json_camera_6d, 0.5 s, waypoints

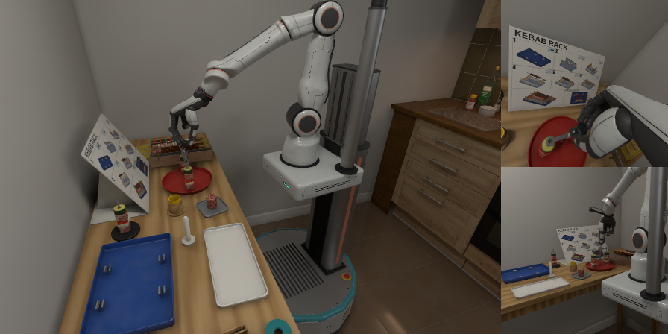R -262 -105 1095, -5 93 37, -93 -18 33, 23, tips 22 45 177, 33 89 178, 8 88 178, -14 61 79, -31 59 72. Base. Camera 1481, 0 -87 -48
{"arm": {"position": [-0.262, -0.105, 1.095], "rotation": [-0.372, 0.329, -0.868, -0.927, -0.181, 0.328], "gripper": 0.023, "thumb": [0.022, 0.045, 0.177], "index": [0.033, 0.089, 0.178], "middle": [0.008, 0.088, 0.178], "ring": [-0.014, 0.061, 0.079], "little": [-0.031, 0.059, 0.072]}, "base": [0.000, 0.000, 0.000]}

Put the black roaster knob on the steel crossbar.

{"arm": {"position": [-0.267, -0.086, 1.096], "rotation": [-0.372, 0.319, -0.872, -0.927, -0.177, 0.330], "gripper": 0.008, "thumb": [0.022, 0.059, 0.173], "index": [0.032, 0.082, 0.176], "middle": [0.008, 0.081, 0.175], "ring": [-0.014, 0.061, 0.079], "little": [-0.030, 0.059, 0.072]}, "base": [0.000, 0.000, 0.000]}
